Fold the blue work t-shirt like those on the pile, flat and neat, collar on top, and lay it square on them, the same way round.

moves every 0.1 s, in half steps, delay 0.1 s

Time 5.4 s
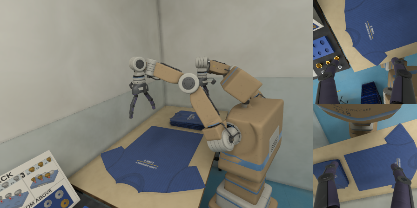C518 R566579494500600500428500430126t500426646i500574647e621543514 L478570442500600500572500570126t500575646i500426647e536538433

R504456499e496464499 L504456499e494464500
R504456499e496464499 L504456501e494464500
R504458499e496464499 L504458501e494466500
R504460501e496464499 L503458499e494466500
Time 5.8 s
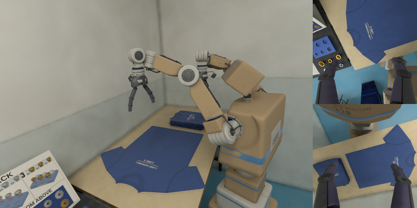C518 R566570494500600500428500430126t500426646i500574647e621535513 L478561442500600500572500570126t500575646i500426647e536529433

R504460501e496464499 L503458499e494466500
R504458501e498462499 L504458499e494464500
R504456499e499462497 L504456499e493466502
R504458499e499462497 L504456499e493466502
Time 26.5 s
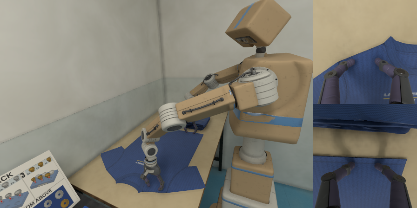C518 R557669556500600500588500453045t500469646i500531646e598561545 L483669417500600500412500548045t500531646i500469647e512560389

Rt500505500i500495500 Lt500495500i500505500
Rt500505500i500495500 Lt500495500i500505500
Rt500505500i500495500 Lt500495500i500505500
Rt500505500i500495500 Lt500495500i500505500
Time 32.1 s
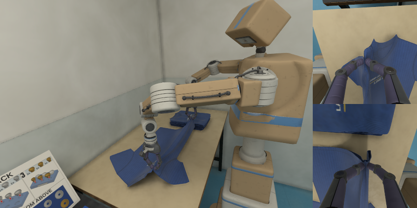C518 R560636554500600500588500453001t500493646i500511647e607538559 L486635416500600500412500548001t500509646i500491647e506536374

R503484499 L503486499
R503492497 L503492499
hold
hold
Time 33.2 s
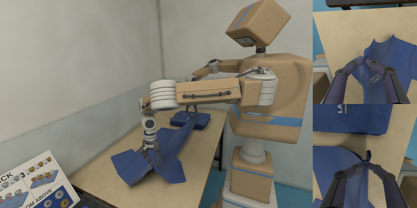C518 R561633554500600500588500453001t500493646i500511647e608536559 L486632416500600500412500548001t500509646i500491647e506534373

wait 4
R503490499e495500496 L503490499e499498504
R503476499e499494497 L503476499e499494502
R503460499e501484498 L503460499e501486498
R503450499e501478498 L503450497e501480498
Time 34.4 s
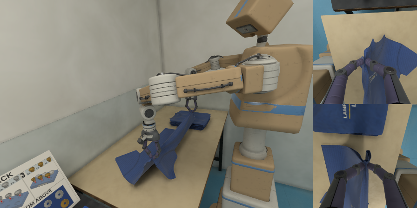C518 R561619554500600500588500453001t500493646i500511647e610529560 L486619416500600500412500548001t500509646i500491647e506528371

R503482499e496494494 Le502498507
Re496504494 L503494499
hold
hold
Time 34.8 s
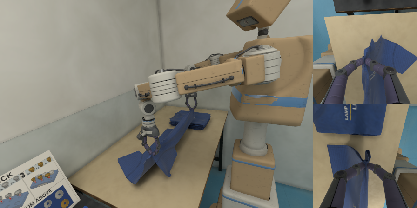C518 R561615554500600500588500453001t500493646i500511647e610528560 L486615416500600500412500548001t500509646i500491647e507526371

hold
hold
R505492498 L505492498
R505486498e498486499 L506486496
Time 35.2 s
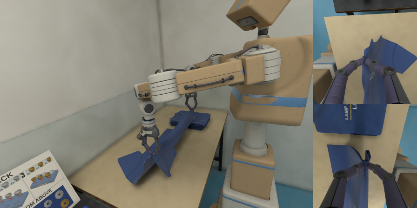C518 R561615554500600500588500453001t500493646i500511647e610528560 L486615416500600500412500548001t500509646i500491647e507526371

R508480496e497478501 L508480496
R510476495e497480501 L510476495e495480502
R511472493e501476503 L511472493e499468497
R513466494e503470503 L513466494e499468497
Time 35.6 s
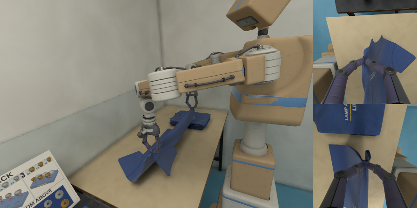C518 R562612553500600500588500453001t500493646i500511647e611524561 L487612415500600500412500548001t500509646i500491647e507524369

R515460493e503466503 L515462493e498466495
R518458491e505462504 L516458491e503460497
R520452490e508458503 L518450489e503456492
R521448488e510456501 L521446488e503458491
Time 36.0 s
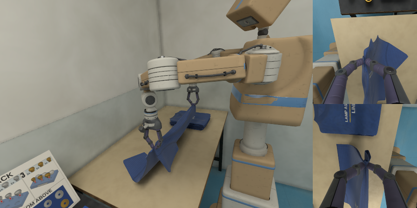C518 R564604552500600500588500453001t500493646i500511647e613516562 L490604414500600500412500548001t500509646i500491647e507515367

R521444488e510454501 L524446487e507454492
R523444489e511454499 L524446487e509452492
R523446489e511454498 L523446489e510454495
R523446489e512454496 L523446489e511456493
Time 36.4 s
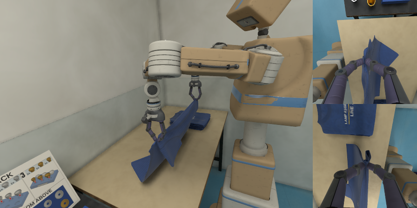C518 R568593550500600500588500453001t500493646i500511647e617506563 L494593411500600500412500548001t500509646i500491647e508505363

R524446487e515454494 L524446487e513456492
R524448487e515456493 L524446487e516456491
R526450486e516458491 L524448487e518456491
R526448486e518454489 L526448486e520454490
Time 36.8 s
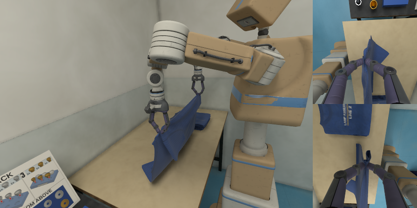C518 R573582547500600500588500453001t500493646i500511647e622496563 L499582409500600500412500548001t500509646i500491647e512495359

R526448486e518456489 L529450484e520456490
R529448484e521458488 L529450484e523458489
R529448484e524456485 L529448484e523464489
R529450484e525458483 L528448486e523466489
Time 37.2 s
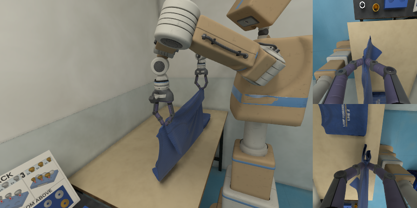C518 R579571544500600500588500453001t500493646i500511647e628486561 L504571406500600500412500548001t500509646i500491647e517485355

R526450486e522466486 L526450486e525464489
R525450488e522468484 L526450486e525466489
R525448488e524464481 L525448488e529468491
R524446487e524468481 L524448487e532464492
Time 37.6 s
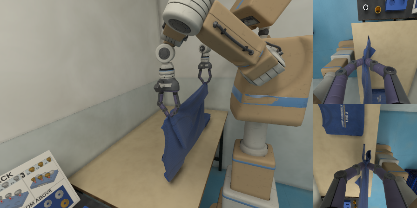C518 R584560541500600500588500453001t500493646i500511647e635478558 L510560403500600500412499548001t500509646i500491647e523478351

R522446486 L523446489
R518446489 L520446490
R518452491e515472480 L516452491
R513456492e515468474 L513454492
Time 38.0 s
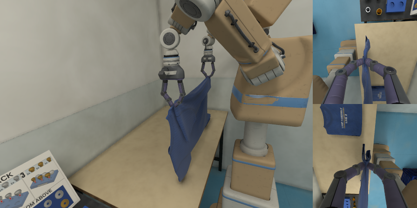C518 R588549539500600500588500453001t500493646i500511647e641472554 L514549401500600500412500548001t500509646i500491647e529472348

R511458493e512474477 L511458493
R510462495e508482482 L510464495
R508470496 L510470497
R508476496 L508474496e517480506
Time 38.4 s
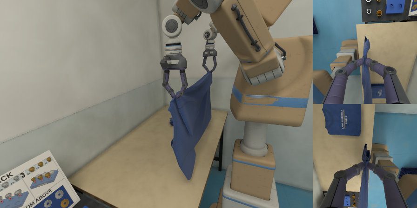C518 R591540538500600500588500453001t500493646i500511647e645467549 L516540400500600500412500548001t500509646i500491647e533468347

R507482498 L505480498e519480507
R505486498 L505486498e515486505
R503490499
R503494499
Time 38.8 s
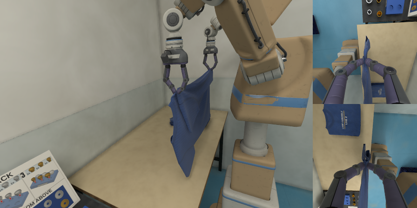C518 R591536537500600500588500453001t500493646i500511647e646465548 L517536399500600500412500548001t500509646i500491647e538464347

hold
hold
hold
hold
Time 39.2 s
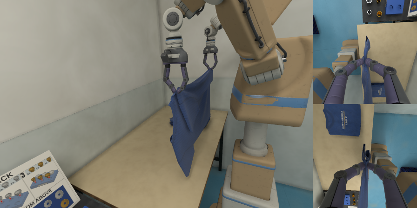C518 R591536537500600500588500453001t500493646i500511647e646465548 L517536399500600500412500548001t500509646i500491647e537464347

hold
L503498497
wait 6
R503500499 L503500499
R503504499 L503504499
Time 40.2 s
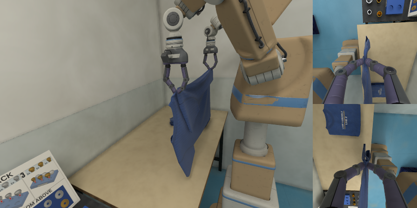C518 R591536537500600500588500453001t500493646i500511647e646465548 L517536399500600500412500548001t500509646i500491647e537465347

R500510500 L500508500
R499512502 L500510500
R497514501 L497514501
R497516501 L497518503
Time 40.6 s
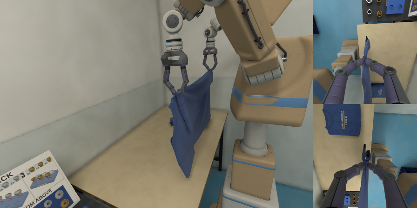C518 R591539538500600500588500453001t500493646i500511647e645466549 L517538399500600500412500548001t500509646i500491647e536465347

R495518502 L495518502
R492518506 L490518503
R487516508501500503500 L485516507
R480516510 L482516511501500503500
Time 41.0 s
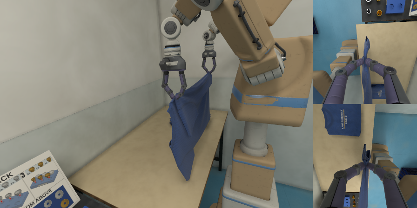C518 R589543539500600500588499453001t500493646i500511647e643468550 L515543400500600500412500548001t500509646i500491647e534467348

R474516514503500503500 L476516515502500505500
R469516517502500505500 L469516517502500505500
R469518517502500505500 L467518516502500505500
R469522517504500506500 L469522517502500505500
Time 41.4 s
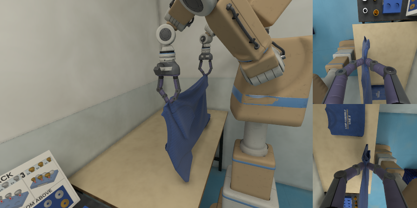C518 R582548542498600501588502453001t500493646i500511647e637470552 L508548404498600501412498548001t500509646i500491647e529470353

R469524517504500508500 L469524517504500508500
R469526517502500507500 L469526517504500508500e485508520
R471526517502502505500 L471526516504500506500
R471528517504500506500 L471526516504500506500
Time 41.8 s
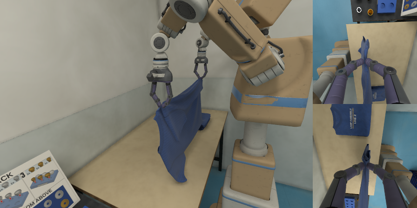C518 R574554546494600503588507453001t500493646i500510647e631473553 L500554408494600503412493548001t500509646i500491647e525472357

R471528516504500508500 L469528515504500508500e475524517
R471528516504500508500 L469528515504500508500e473530516
R471528516504500508500e476526509 L471528516504500506500e477528517
R471528516504500508500e473528510 L471528516504500506500e479524518
